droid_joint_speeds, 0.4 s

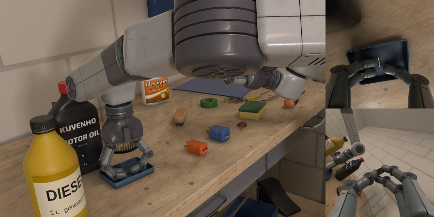R joints 29 20 -38 113 116 -10 -49, 581 86 1118, 47 78 42, 22 -56 80, 0, tips 0 -11 145, 12 12 146, -12 -6 141. L joints 106 47 -122 64 -72 71 -103, 640 384 904, 0 0 -100, -42 -91 0, 11, tips 0 15 129, 12 -14 131, -12 -14 131. Torso joints 263. Camera 65 831 1298, 67 -68 -31, -73 -68 -9

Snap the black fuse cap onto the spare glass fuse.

[0.00, 0.00, 0.00, 0.00, 0.00, 0.00, 0.00, 1.00, 0.000, 0.000, 0.000, 0.000, 0.000, 0.000, 0.000, 0.000, 0.000, 0.00, 0.00, 0.00, 0.00, 0.00, 0.00, 0.00, 0.99, 0.000, -0.012, 0.000, 0.000, 0.014, -0.001, 0.000, 0.014, 0.000, 0.000]
